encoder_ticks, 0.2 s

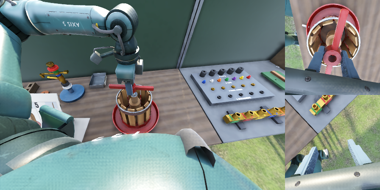R joints 132 93 -103 127 -83 101 34, 338 -391 311, 27 0 -96, 0 -100 0, 66. L joints 110 51 -96 129 -75 90 4, 337 170 250, 1 1 -100, 96 29 1, 36. Torso joints 392. Base. Head 22 50. Camera 101 28 535, 59 24 -77, 37 -93 0
3549,3109,874,3488,1101,3202,2438,66,3296,2627,952,3514,1191,3067,2096,36,392,0,0,2048,2295,2621

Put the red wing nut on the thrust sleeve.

3548,3112,872,3491,1099,3200,2438,66,3281,2613,936,3500,1168,3050,2093,0,394,0,0,2048,2295,2620
